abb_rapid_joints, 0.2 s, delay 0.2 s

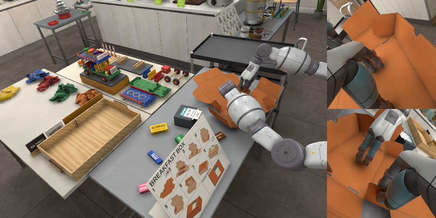R joints 82 21 -32 64 68 -83 -60, 900 -141 74, 10 -3 -99, 21 98 -1, 0, tips 20 46 153, 29 65 155, 6 64 154. L joints 84 18 -48 63 82 -80 -73, 847 24 23, 10 -3 -99, 17 99 -1, 90, tips 21 -2 153, 34 -114 154, 6 -113 155. Torso joints 438. Base. Camera 383 1022 959, 58 -50 -64, -72 -69 -11
T_ROB_R: MoveAbsJ [81.6,20.6,-32.3,63.9,68.0,-82.7,-59.9], vmax, fine, tool0;
T_ROB_R: g_MoveTo 0.0;
T_ROB_R: Set_thumb [20.0,46.1,152.8];
T_ROB_R: Set_index [29.1,64.6,154.8];
T_ROB_R: Set_middle [6.4,63.9,153.7];
T_ROB_L: MoveAbsJ [83.7,18.1,-48.1,62.5,82.0,-80.4,-72.8], vmax, fine, tool0;
T_ROB_L: g_MoveTo 90.3;
T_ROB_L: Set_thumb [21.1,-2.4,152.8];
T_ROB_L: Set_index [34.1,-113.7,154.5];
T_ROB_L: Set_middle [5.8,-112.7,154.5];
Set_torso [438.3];
Set_base [0.0,0.0,0.0];

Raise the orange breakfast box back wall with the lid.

T_ROB_R: MoveAbsJ [75.4,23.6,-34.0,77.3,63.8,-80.7,-55.7], vmax, fine, tool0;
T_ROB_R: g_MoveTo 0.4;
T_ROB_R: Set_thumb [24.3,62.0,147.8];
T_ROB_R: Set_index [28.9,53.4,150.4];
T_ROB_R: Set_middle [6.4,61.1,152.8];
T_ROB_L: MoveAbsJ [83.4,17.7,-48.6,61.2,81.3,-79.6,-73.6], vmax, fine, tool0;
T_ROB_L: g_MoveTo 75.1;
T_ROB_L: Set_thumb [24.2,-7.7,153.8];
T_ROB_L: Set_index [31.8,-106.7,155.2];
T_ROB_L: Set_middle [5.8,-112.5,154.5];
Set_torso [437.5];
